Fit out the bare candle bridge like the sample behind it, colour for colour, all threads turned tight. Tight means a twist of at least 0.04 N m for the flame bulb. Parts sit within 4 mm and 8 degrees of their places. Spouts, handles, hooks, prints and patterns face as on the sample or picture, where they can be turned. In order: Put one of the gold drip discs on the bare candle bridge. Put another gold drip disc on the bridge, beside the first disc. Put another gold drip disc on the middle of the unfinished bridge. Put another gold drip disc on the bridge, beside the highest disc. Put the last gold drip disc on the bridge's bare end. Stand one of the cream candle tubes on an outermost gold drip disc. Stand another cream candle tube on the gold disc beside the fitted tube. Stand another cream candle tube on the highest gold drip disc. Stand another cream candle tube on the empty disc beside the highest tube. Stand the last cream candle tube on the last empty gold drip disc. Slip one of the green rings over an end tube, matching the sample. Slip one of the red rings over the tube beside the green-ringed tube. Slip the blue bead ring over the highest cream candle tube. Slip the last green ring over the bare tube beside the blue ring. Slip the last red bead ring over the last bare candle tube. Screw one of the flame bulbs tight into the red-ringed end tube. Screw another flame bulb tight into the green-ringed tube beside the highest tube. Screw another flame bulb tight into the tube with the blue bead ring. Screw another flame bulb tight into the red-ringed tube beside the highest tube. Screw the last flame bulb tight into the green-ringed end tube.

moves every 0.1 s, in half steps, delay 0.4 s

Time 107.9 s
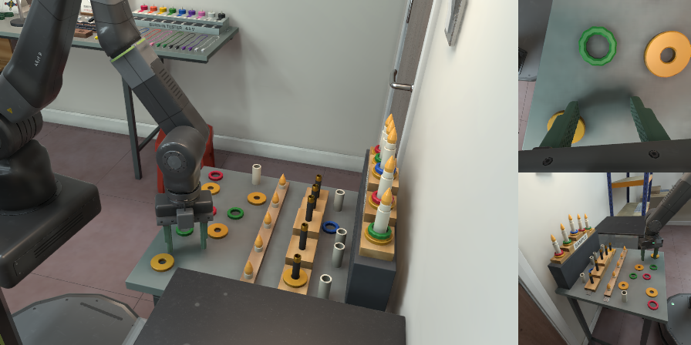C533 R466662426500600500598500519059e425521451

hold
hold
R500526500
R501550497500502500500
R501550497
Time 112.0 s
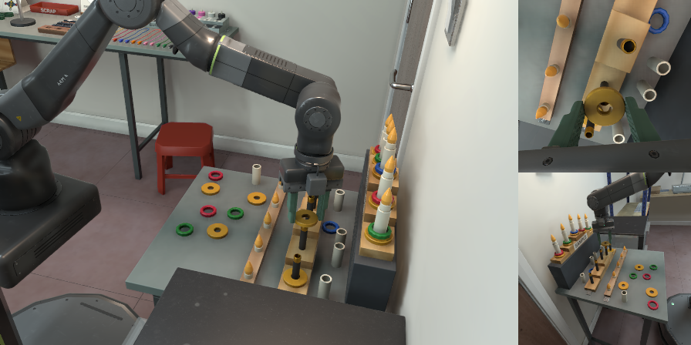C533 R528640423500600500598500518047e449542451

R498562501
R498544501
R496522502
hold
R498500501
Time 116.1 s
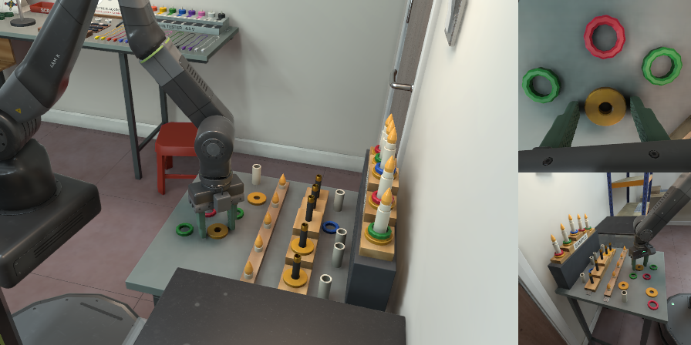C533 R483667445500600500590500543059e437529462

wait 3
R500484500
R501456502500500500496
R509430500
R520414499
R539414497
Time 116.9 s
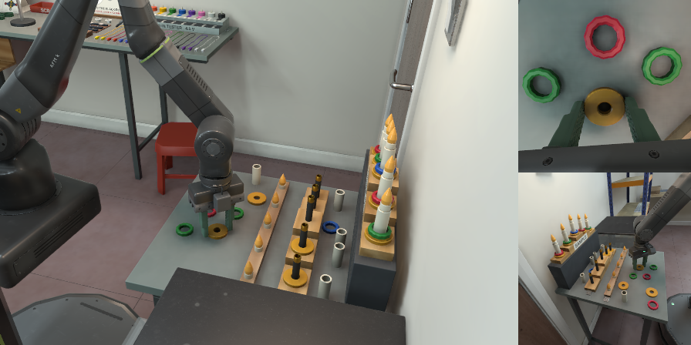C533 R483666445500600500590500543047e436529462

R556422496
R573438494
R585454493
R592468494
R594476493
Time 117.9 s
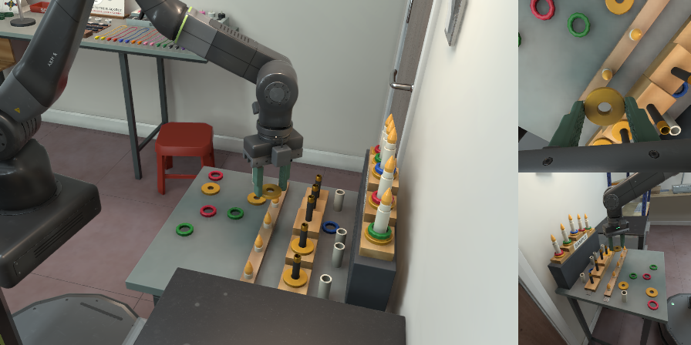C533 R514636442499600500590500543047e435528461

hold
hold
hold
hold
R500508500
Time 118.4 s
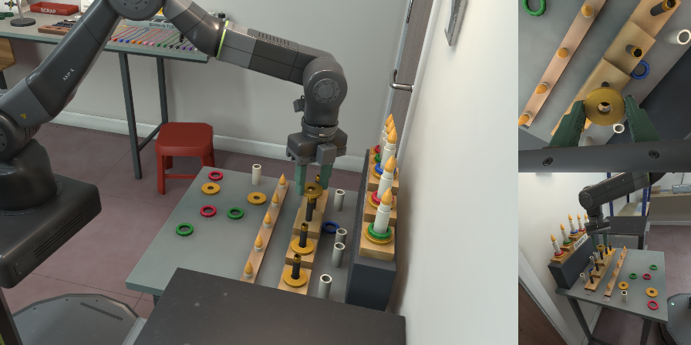C533 R533634441500600500590500543047e448540460

R499518498
R497524499
R497528499
R498546501
R498562501
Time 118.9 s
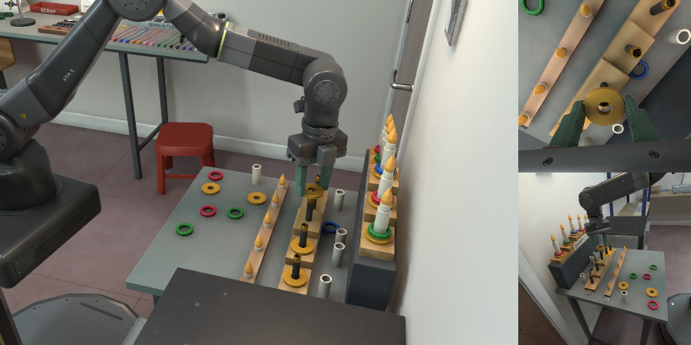C533 R533635441500600500590500543047e449541460

R498560501
R498546501
R498524501
R498506501
hold
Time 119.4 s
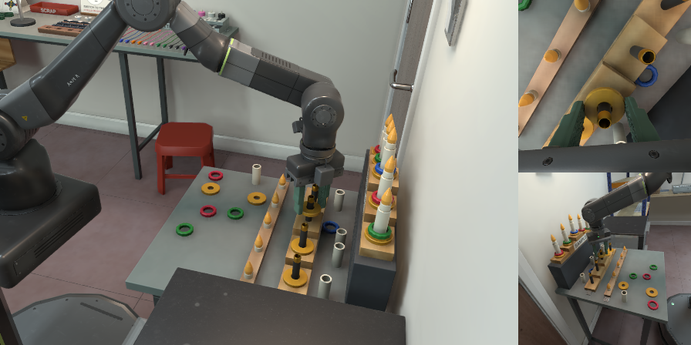C533 R533648441500600500590500543047e452545460

hold
R497498499500500500513
hold
hold
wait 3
R498482501500498500500
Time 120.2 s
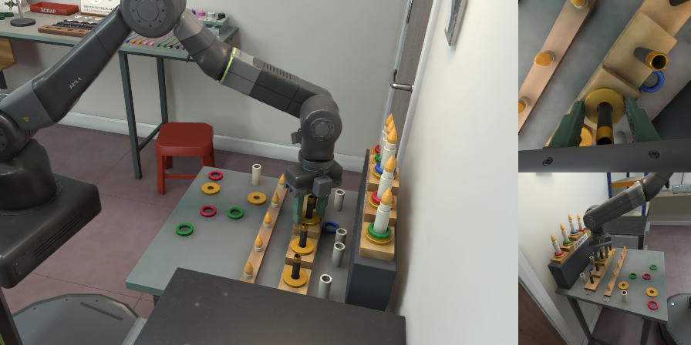C533 R533653441500600500590500543047e454547460

R499450503
R486430518500494500500
R464434541500486500500
R449458564500482500500
R440490578500482500500
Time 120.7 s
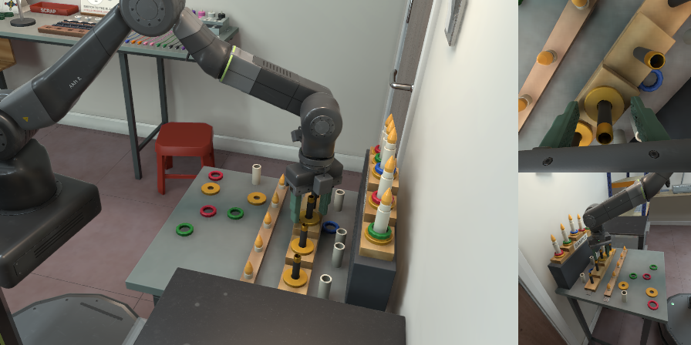C533 R533648441500600500590500544060e453545460

R435516582500480500500
R435530582500480500500
R436538579500482500500
R440546575500482500500
R451554561501484502500
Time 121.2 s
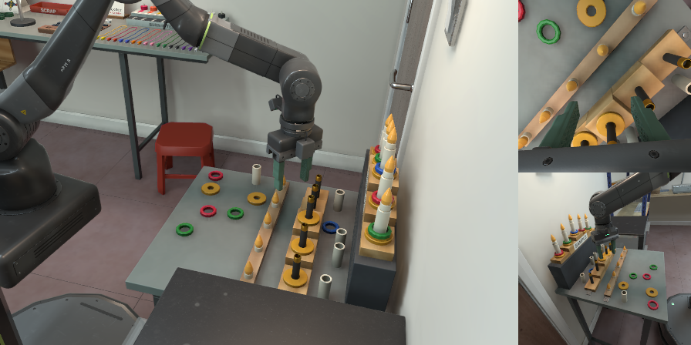C533 R521640456500600500583500556060e443535466

R466558541501486502500
R481546520500490500500
R493522508
R498502501
hold
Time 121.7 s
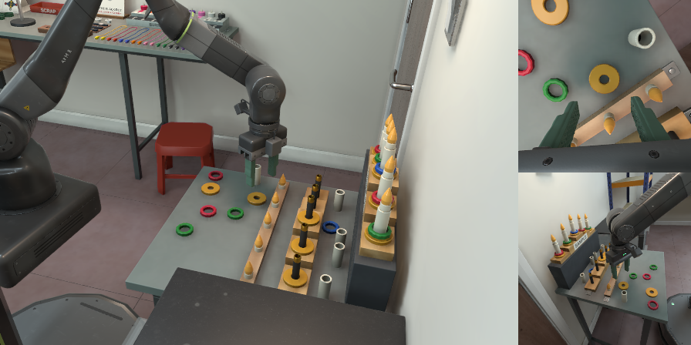C533 R506654476500600500571500570060e438532478

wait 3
R497498499
hold
hold
R497524499
R497550499
R497550499
R497534499
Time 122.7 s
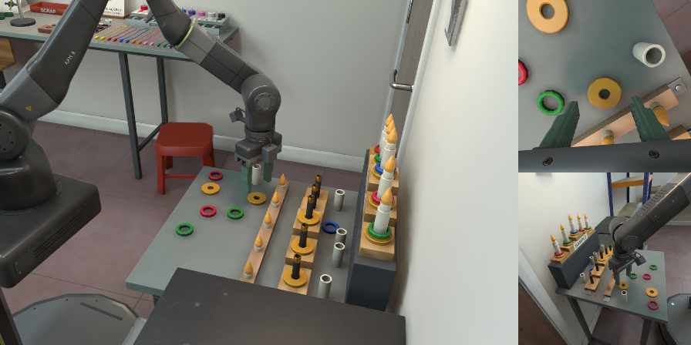C533 R505657477500600500570500572060e439533479

R497516499
hold
R500498500
hold
R498498501500500500484
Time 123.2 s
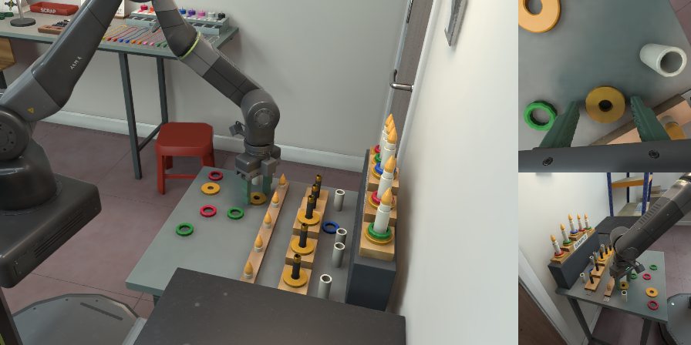C533 R504667476500600500570501572060e444538480

hold
hold
hold
R499494498
R499472498500506500497
R501444497500512500497
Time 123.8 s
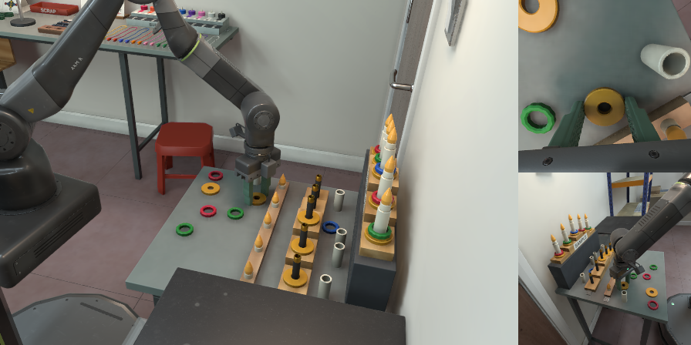C533 R505667477500600500570500572047e444538480

R508422494500520500497
R519414489500528500497
R536418478500532500500
R552430469500532500500
R566450462500532500500
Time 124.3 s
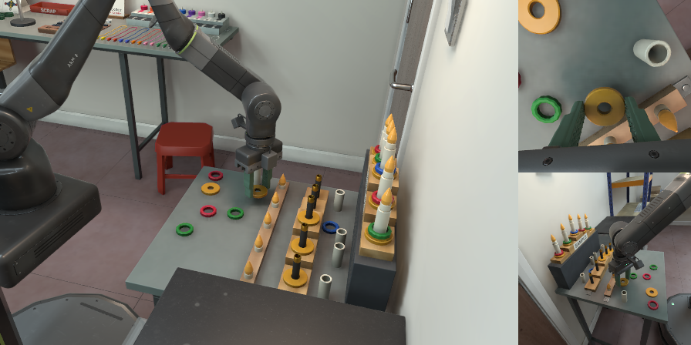C533 R505659476500600500574501567046e442535479

R575468458500532500500
R578480454500530500500
R576486455499530498500
R566494462499526498500
R550500470500520500500
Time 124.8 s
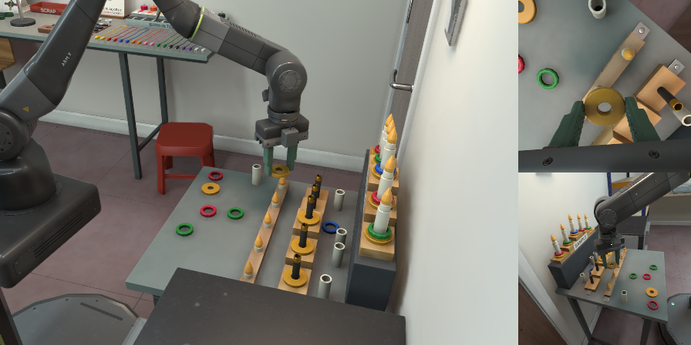C533 R519641469499600500591501542046e440532474

R525500483
R506500495499504498500
hold
hold
R498508501
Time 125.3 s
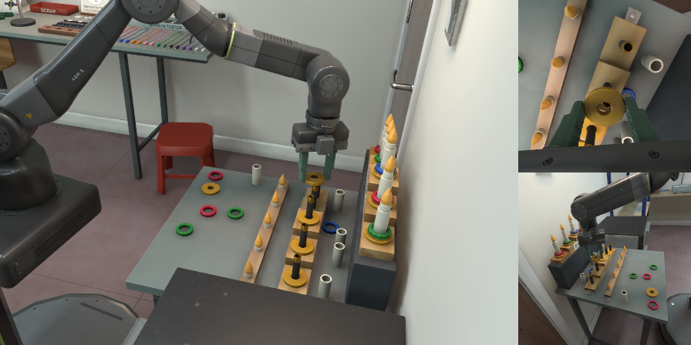C533 R537639458499600500598501519046e451544469

R498518501
R498522501
R498526501
R496546500
R497564499
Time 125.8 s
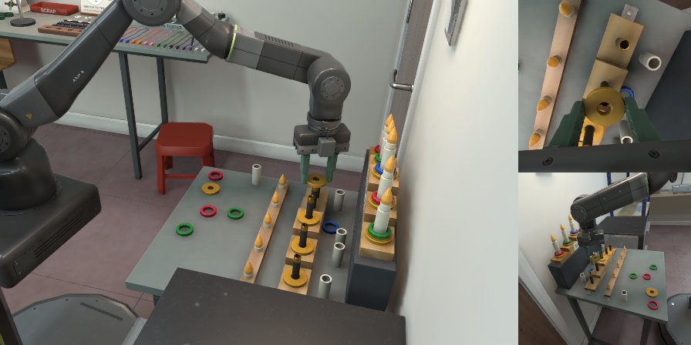C533 R537641458500600500598500519046e452545469

R497560499
R498546501
R498522501
hold
R497498499
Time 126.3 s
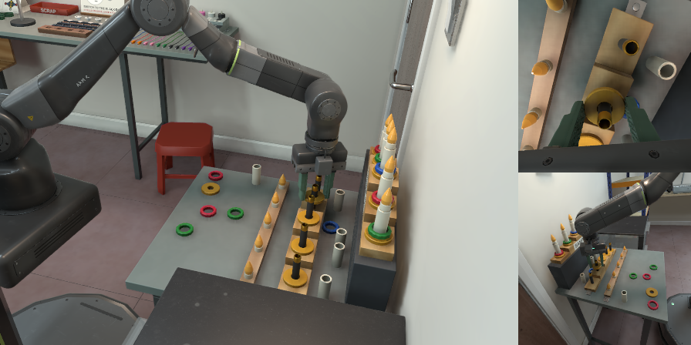C533 R537655458499600500598501519046e457551469

hold
R497498499502500499513
hold
R498498501500500500500
hold
R498494501
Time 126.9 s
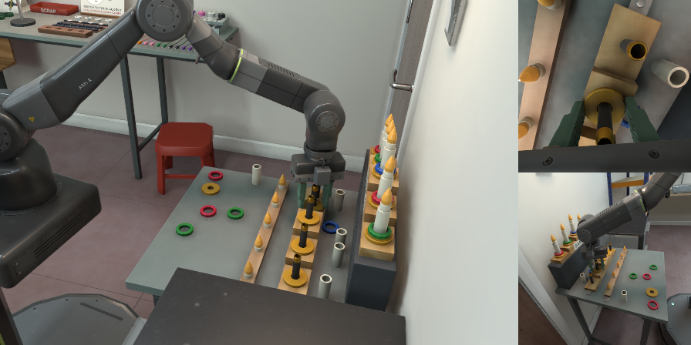C533 R537658458500600500598500519046e457552469

R497468499
R497438499
R490416503
R480408509
R458418518
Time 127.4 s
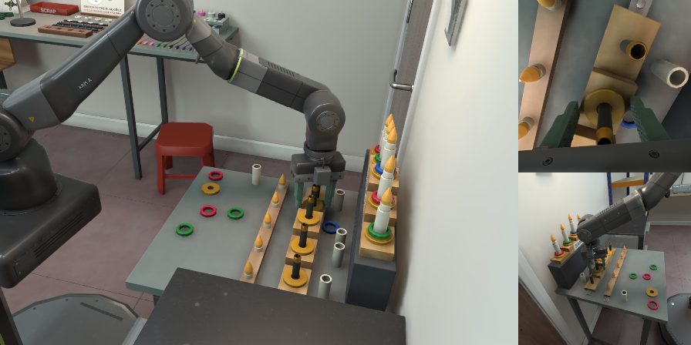C533 R537657459500600500598500519059e457552469

R436440528
R420476536
R413508540
R412528538
R412534538
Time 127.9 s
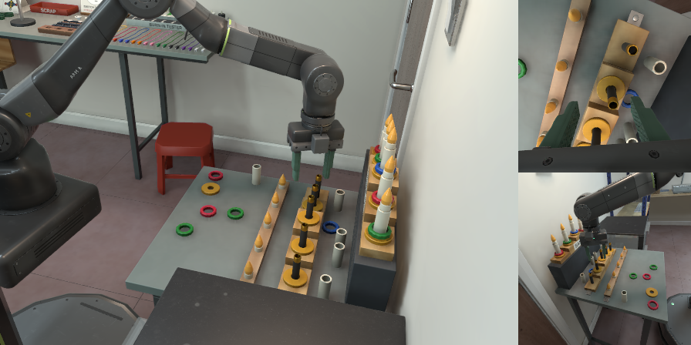C533 R532637460500600500598500519059e448540470

R413536540
R413536537
R413536537
R413538537
R414538539
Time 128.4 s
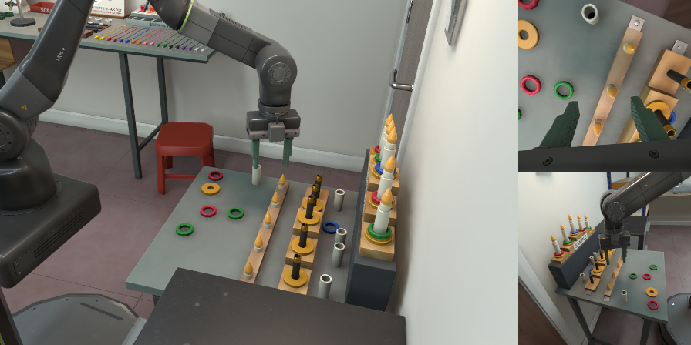C533 R510639471500600500598500519059e433527474

R418540537
R432538530
R450534521
R472520511
hold
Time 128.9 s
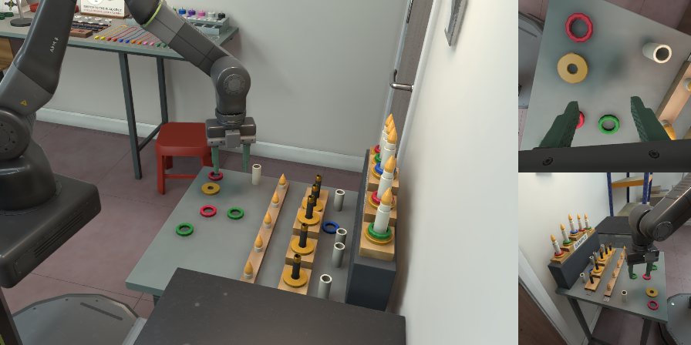C533 R486650481500600500598500519059e424522480

hold
hold
R498526501
R498550501
R500550500
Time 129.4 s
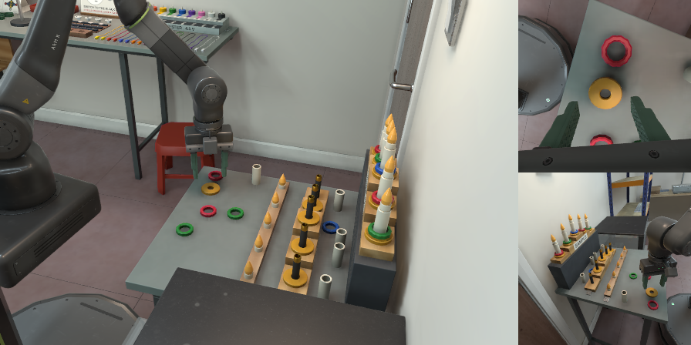C533 R475657486500600500598500519059e423522483

R499534498
R497516499
R497504499
hold
hold
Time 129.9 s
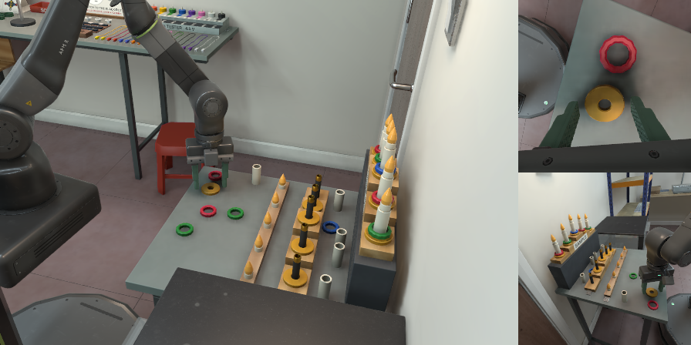C533 R475666486500600500598500519059e429526486

R498498501500500500485
hold
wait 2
R497500499500500500496
hold
R504482498
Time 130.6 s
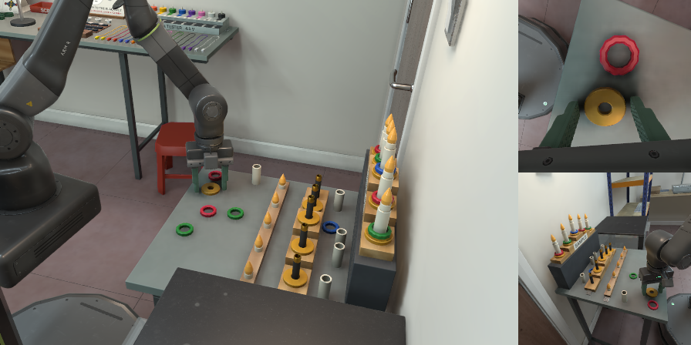C533 R475667486500600500598500519047e430527486

R512452497
R532436493
R564438490
R589450486
R600464486
R603472484
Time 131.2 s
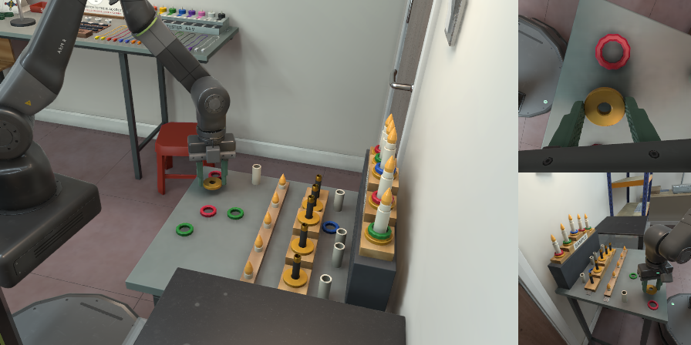C533 R479659485500600500598500519046e426524484

R603476484
R603478484
R603480484
R603480484
R603480484
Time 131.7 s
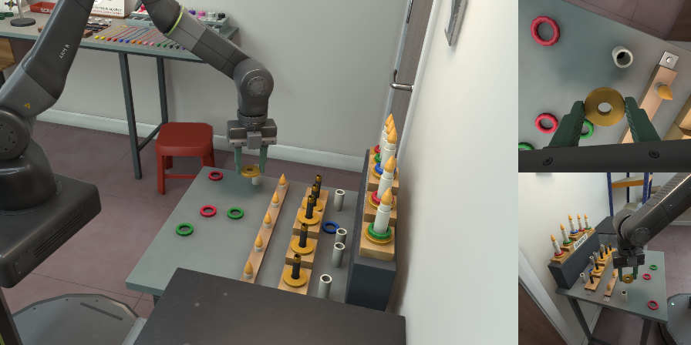C533 R503650482499600500598501519046e433528480

R595484486
R580492486
R553496490
R522496496
R502496499
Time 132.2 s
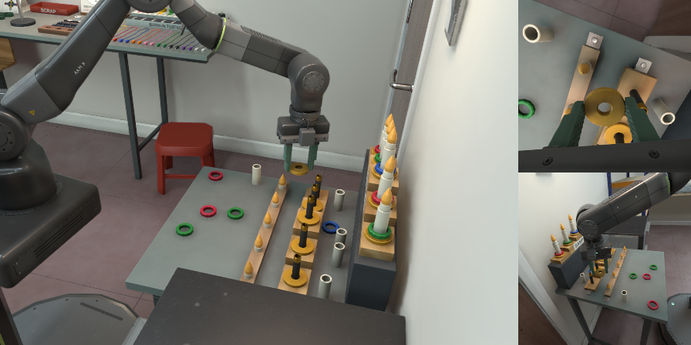C533 R532644478499600500598501519046e448541479

hold
hold
R497508499
R497518499
R497524499
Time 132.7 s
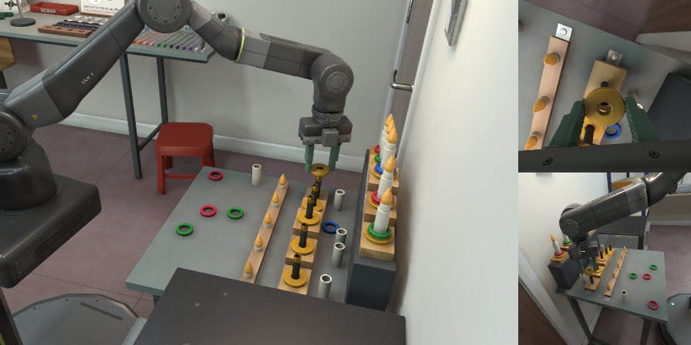C533 R541644476500600500598500519046e455550478

R497528499
R497546499
R498562501
R498560501
R497546499
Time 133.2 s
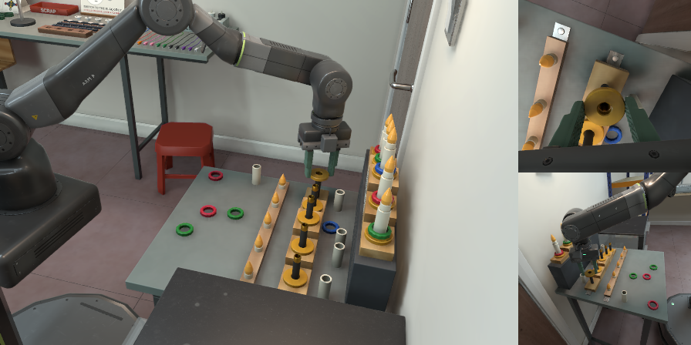C533 R541648476500600500598500519046e456552478

R497524499
hold
hold
R497500499500500500511
hold
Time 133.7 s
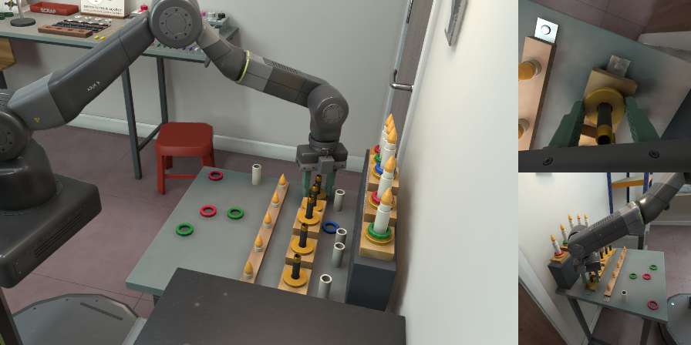C533 R541662476499600500598501519046e460558479

hold
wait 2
R498496501
R498482501499498498500
R497458499499496498500
R506446495496478497500
